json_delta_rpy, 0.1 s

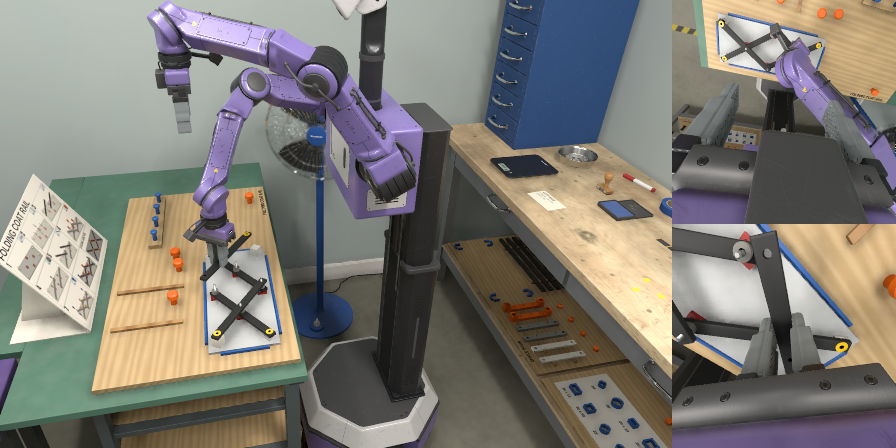R 484 45 95, 0 0 -100, 80 -59 0, 19. L 521 76 529, 0 0 -100, 0 -100 0, 94. Base. Camera 474 1289 1001, -21 -81 -54, -97 24 2

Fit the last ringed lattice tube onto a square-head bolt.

{"right": {"position": {"x": -3.0, "y": 3.3, "z": -0.4}, "grip": 0.00}}
